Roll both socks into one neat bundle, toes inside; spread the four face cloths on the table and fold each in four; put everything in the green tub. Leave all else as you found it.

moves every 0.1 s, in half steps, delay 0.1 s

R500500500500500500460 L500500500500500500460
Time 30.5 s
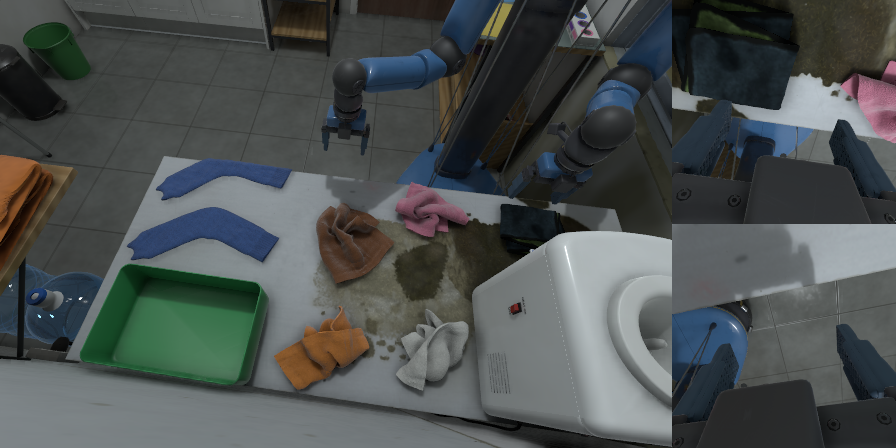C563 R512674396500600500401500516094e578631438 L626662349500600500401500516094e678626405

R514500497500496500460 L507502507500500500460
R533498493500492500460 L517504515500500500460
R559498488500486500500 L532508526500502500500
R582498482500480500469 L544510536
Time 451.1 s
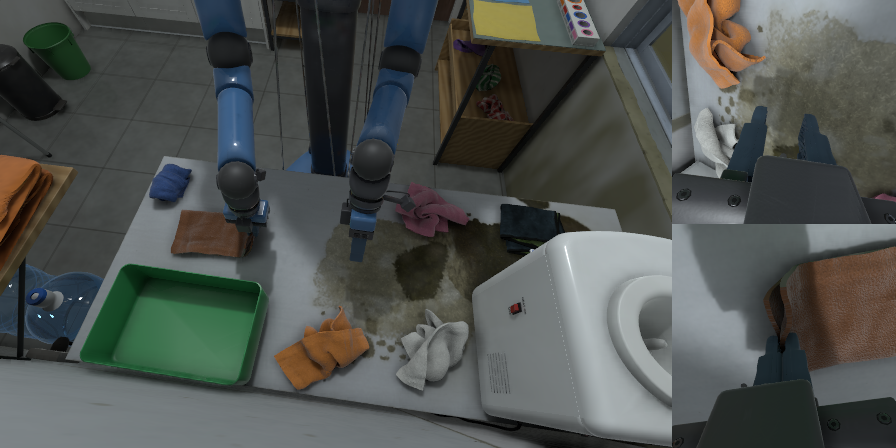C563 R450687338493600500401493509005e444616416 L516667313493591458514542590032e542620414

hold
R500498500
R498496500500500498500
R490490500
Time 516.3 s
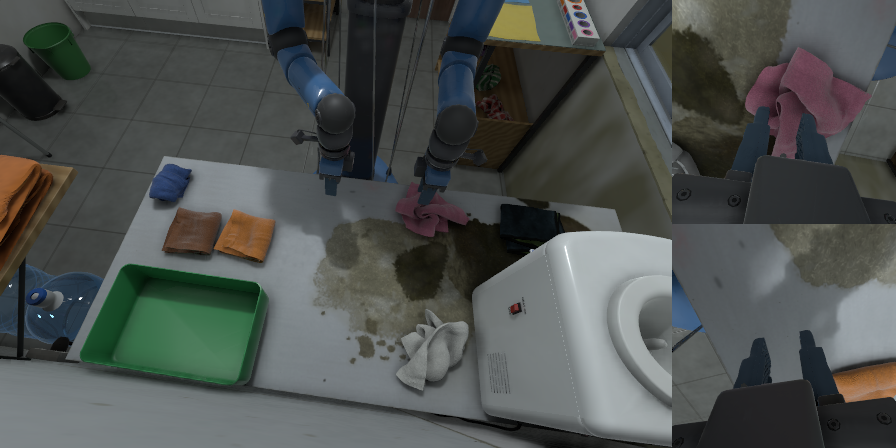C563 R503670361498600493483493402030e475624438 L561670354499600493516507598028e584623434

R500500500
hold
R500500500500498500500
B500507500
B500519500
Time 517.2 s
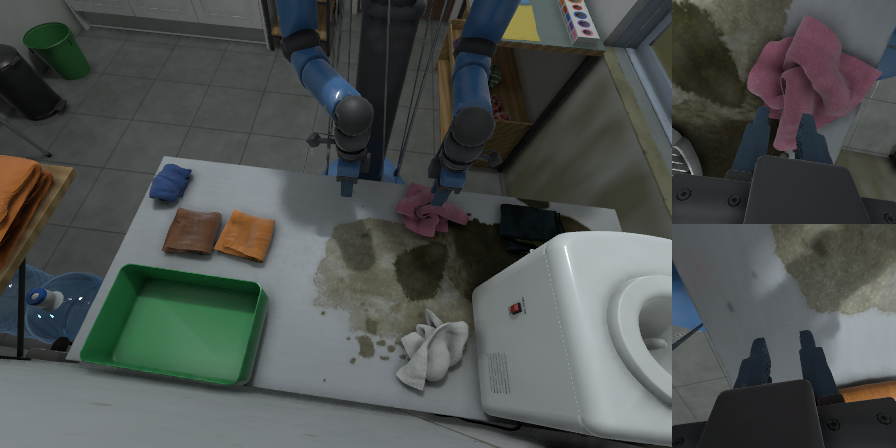C563 R515670359499600493484493401030e487624436 L572670352500600493516507598028e596623432

B500541499
L494498501 B500532499
B500520500
B500508500
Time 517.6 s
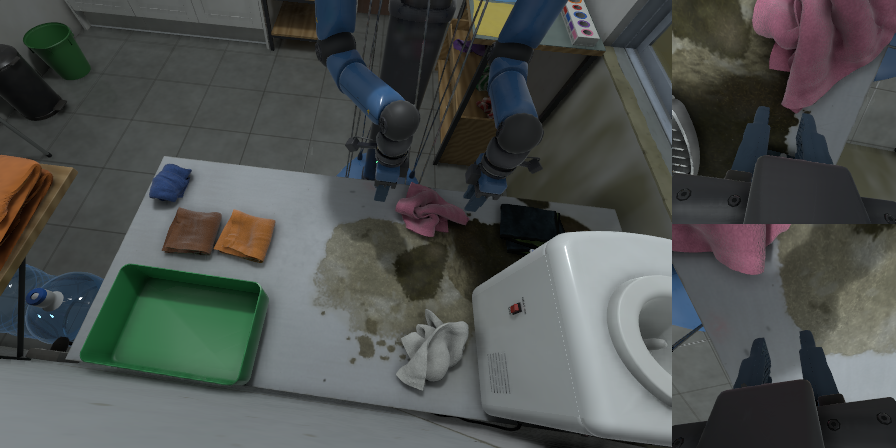C563 R536670356498600493484493401030e507624433 L593670349498600493516507598028e616623429

hold
hold
hold
hold
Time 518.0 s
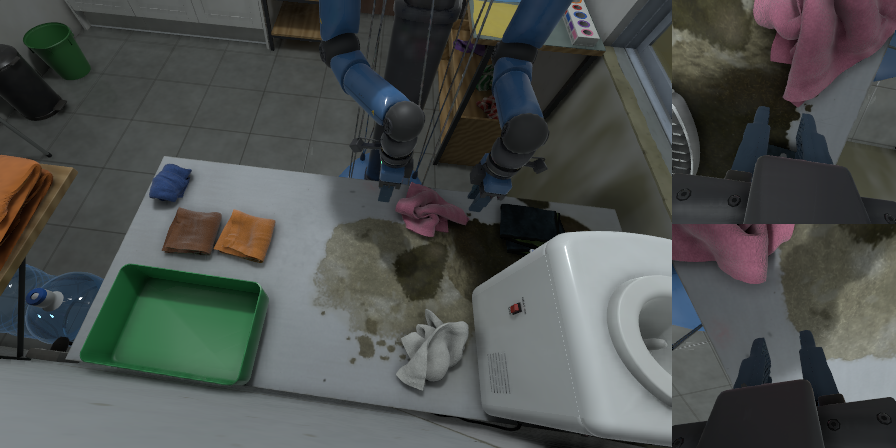C563 R536670356499600493484493401030e507624433 L593670349499600493516507598028e616623429

hold
R514504509500500500496 L506502499500492500500 B500500500
R524512520502502500500 L506504501500484500500
R534518530 L504508501500478500500
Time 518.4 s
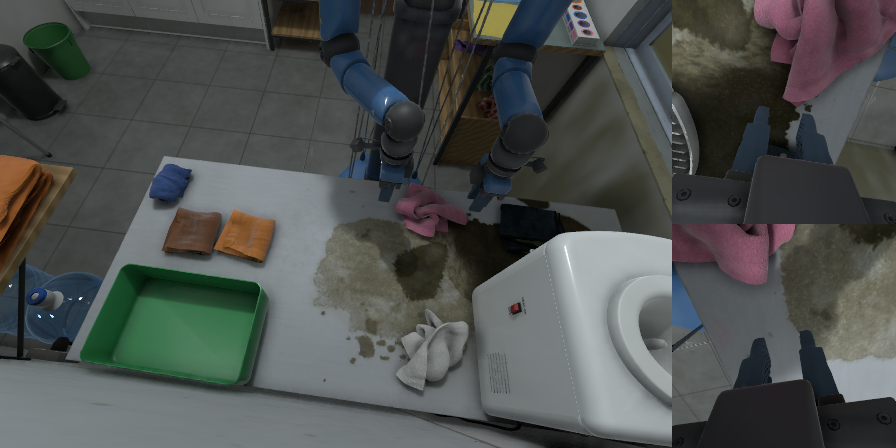C563 R537671357499600493484493402030e507624434 L593671349499600493514507599028e616623429

R544522536504502499500 L506510501500472500500
R551524541504502499500 L510510500500466500500
R553524540504502499500 L515512501502466500500
R553526540504502499500 L515512501502468502500
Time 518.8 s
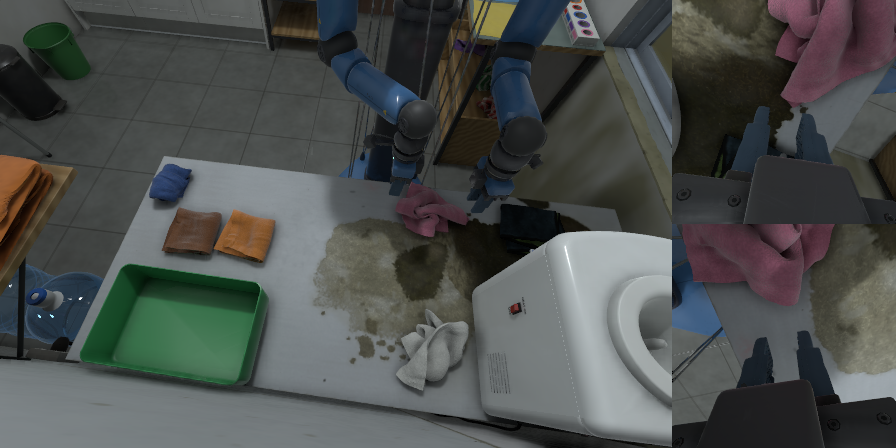C563 R546675364499600495482495402026e506624435 L595672349501600493493507600028e616623429

R551528539504504499500 L510510500500468502500
R546534538 L508510500500466500500
R542540537500504498500 L510512500500466500500
R538544535498504498500 L510512500500468500500
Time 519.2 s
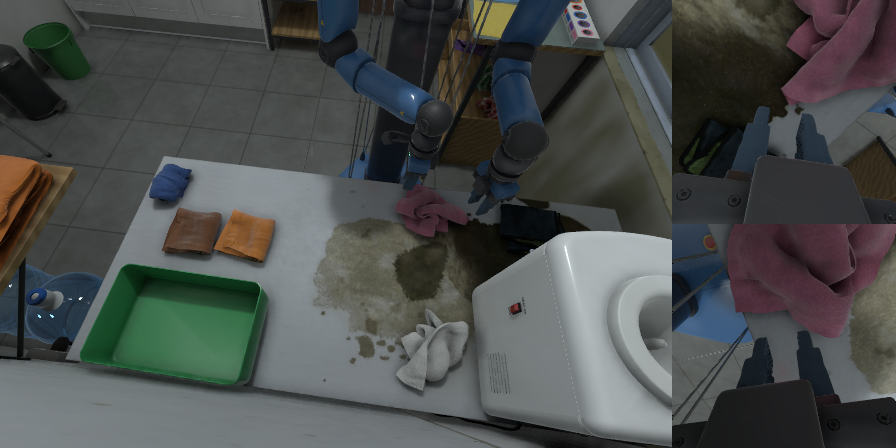C563 R557682373498600498480498402026e506624435 L597675349502600494468506595028e615623429

R535546532496504501500 L510510500500468500500
R527538525 L510510500500468500500
R520526518498502498500 L513512502500468500500
R510514508 L511512502502468500500
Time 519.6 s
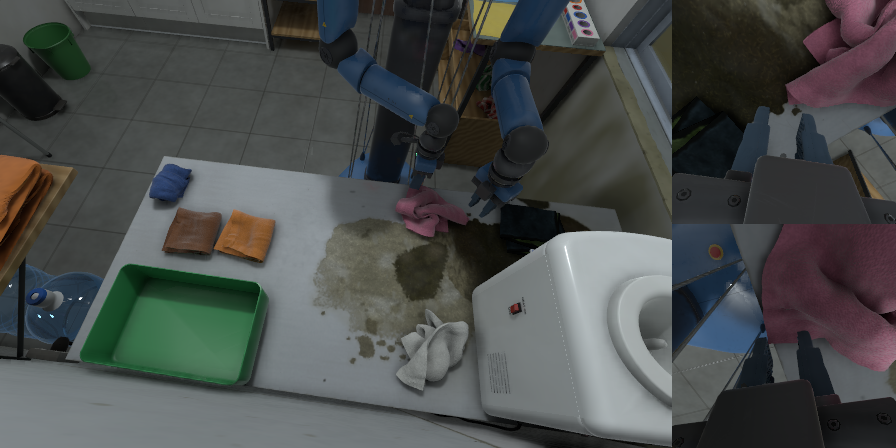C563 R565691379498600496478495403026e507624435 L600678349503600495446506584028e615623430

L510510500502468500500
L508508500500474500500
R500498500 L506506501500482500500
L502504502500490500500
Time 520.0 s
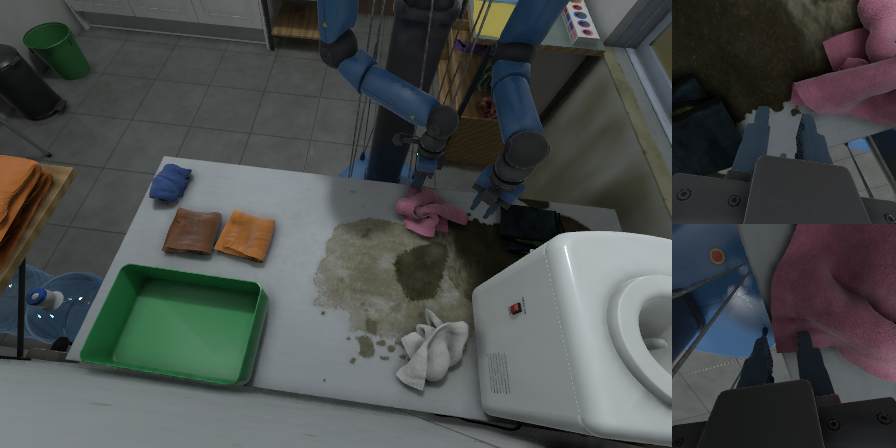C563 R566693380499600495477495403026e507624435 L602680349504600496428505569028e615623430

L500500500
hold
hold
R500506500
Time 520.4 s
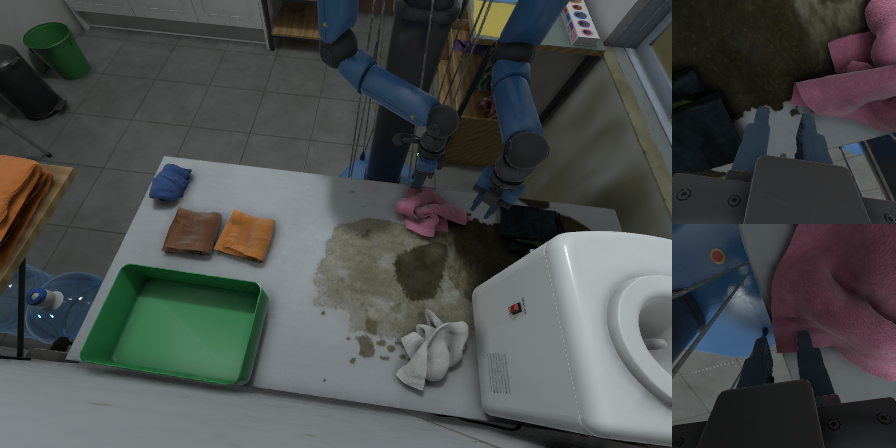C563 R566693380499600495477495403026e507624435 L602681349504600497425505566028e615623430

R500512500
R500516500
R500520500
R500518500
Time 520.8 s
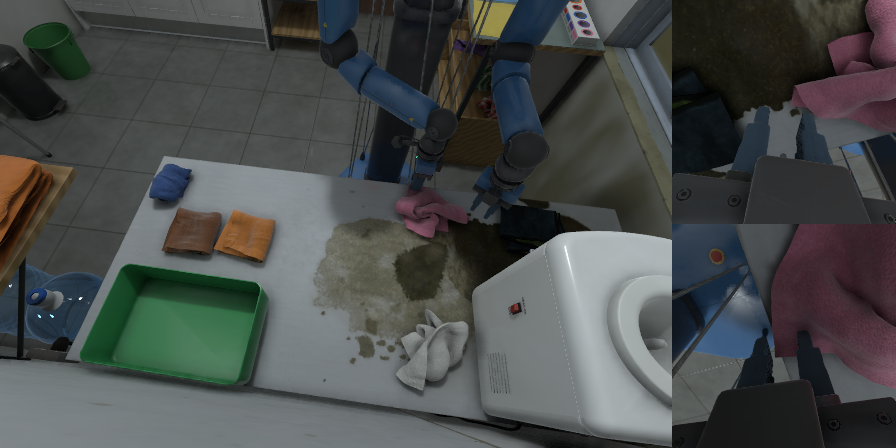C563 R566696380499600495477495403026e507624435 L602681349504600497425505566028e615623430

R500514500
hold
hold
hold
hold
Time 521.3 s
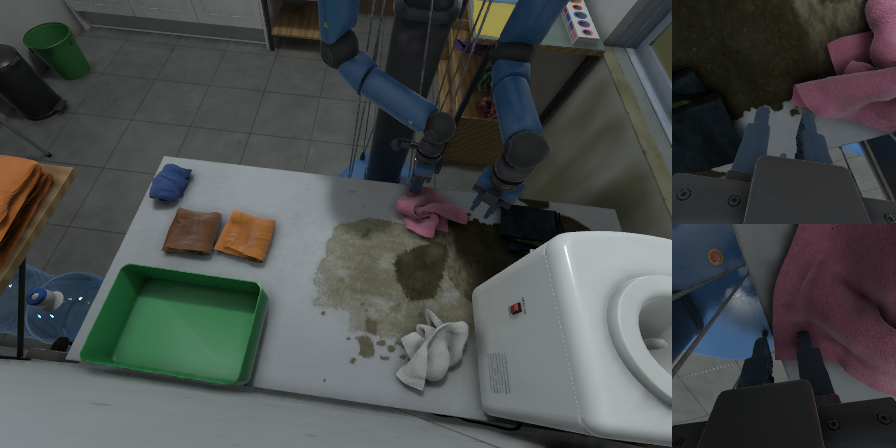C563 R566698380499600495477495403026e507624434 L602681349504600497425505566028e615623430

R500502500500500500490
R500502500500500500490
R500502502500500500490
hold
R498504500502500500491
R498504500502500502491
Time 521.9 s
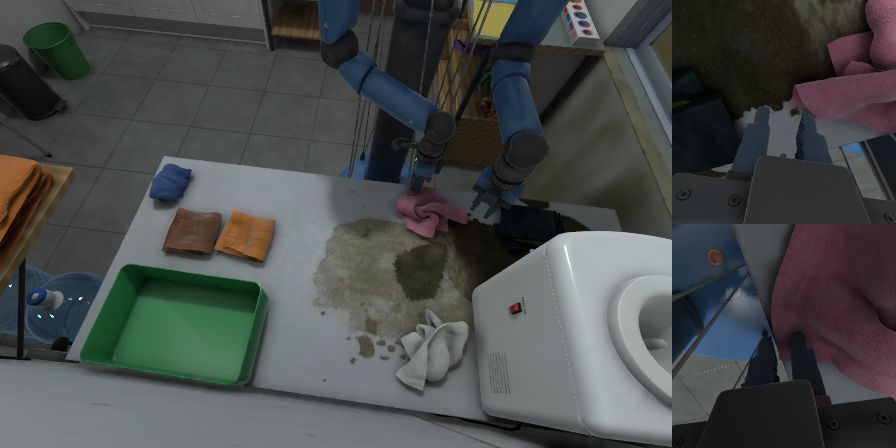C563 R566698380499600495477494403013e507624434 L602681349504600497425505566028e615623430

R498504500500500502494
R498504500500500500495
hold
hold
